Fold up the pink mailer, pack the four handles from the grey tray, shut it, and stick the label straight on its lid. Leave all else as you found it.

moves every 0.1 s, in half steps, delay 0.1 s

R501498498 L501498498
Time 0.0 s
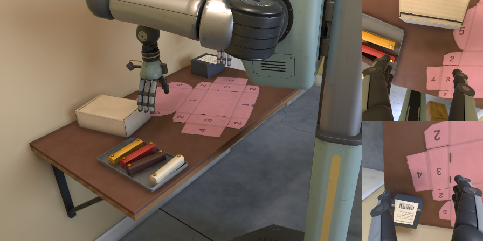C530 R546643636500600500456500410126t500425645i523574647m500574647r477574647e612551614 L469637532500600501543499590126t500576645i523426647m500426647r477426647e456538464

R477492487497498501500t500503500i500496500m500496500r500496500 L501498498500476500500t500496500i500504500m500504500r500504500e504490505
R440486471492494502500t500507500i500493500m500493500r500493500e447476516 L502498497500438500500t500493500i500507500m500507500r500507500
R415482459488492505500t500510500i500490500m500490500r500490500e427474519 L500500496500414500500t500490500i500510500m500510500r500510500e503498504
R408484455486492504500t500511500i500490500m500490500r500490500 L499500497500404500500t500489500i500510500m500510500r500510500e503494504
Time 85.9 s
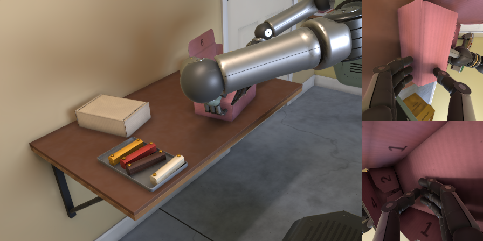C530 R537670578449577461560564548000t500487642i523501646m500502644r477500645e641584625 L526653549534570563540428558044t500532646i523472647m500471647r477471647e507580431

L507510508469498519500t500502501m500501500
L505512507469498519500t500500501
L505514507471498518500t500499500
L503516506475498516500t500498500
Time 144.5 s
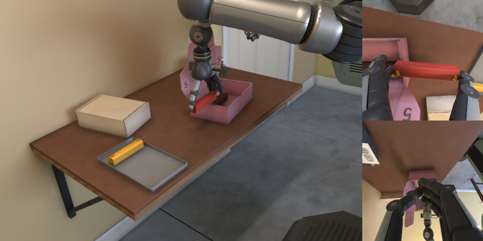C530 R570621635470582451585500448000t500492645i523502646m500506648r477502646e655548627 L511642536500600500440500420126t500584640i523420644m500436647r477421645e509544470

L554500583503494499500e530508586
L553502582502494501500
L553506582500494500500e546506590
L551508581500494500500e554496588
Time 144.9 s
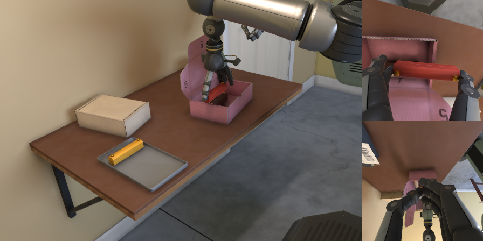C530 R570621636470582451585500448000t500492645i523502646m500506648r477502646e655548628 L524643557500600500444500417126t500584640i523420644m500436647r477421645e516546488

L543506567e548500570
L533504548502498501500
L515502522
hold
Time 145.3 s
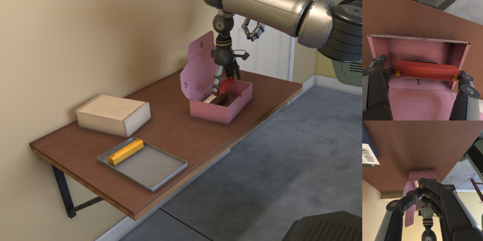C530 R570621636470582451585500448000t500492645i523502646m500506648r477502646e655548628 L533645572500600499447499415126t500584640i523420644m500436647r477421645e525546503

hold
hold
hold
hold
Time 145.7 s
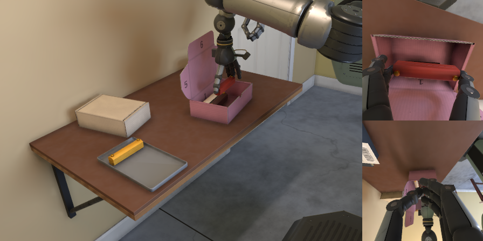C530 R569621635470582451585500448000t500492645i523502646m500506648r477502646e655548627 L534645573500600500447500415126t500584640i523420644m500436647r477421645e526546504

hold
L497498496
hold
hold
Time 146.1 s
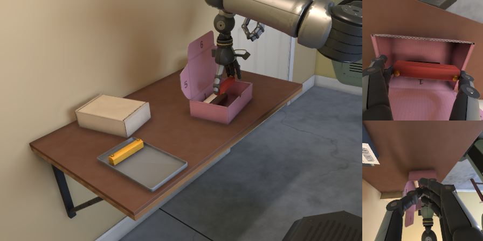C530 R570621636470582451585500448000t500492645i523502646m500506648r477502646e655548627 L533645573500600500447500415126t500584640i523420644m500436647r477421645e526546504

hold
L509522505
L514548512
L510560510
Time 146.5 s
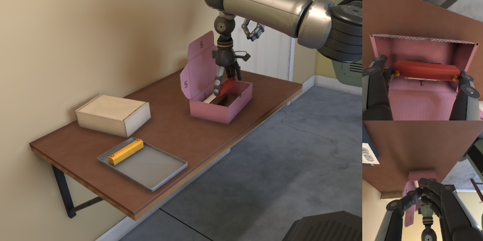C530 R570621635470582451585500448000t500492645i523502646m500506648r477502646e655548628 L535648574500600500447500415126t500584640i523420644m500436647r477421645e526548505

L503558502
L499554497
L499546497
L496536500
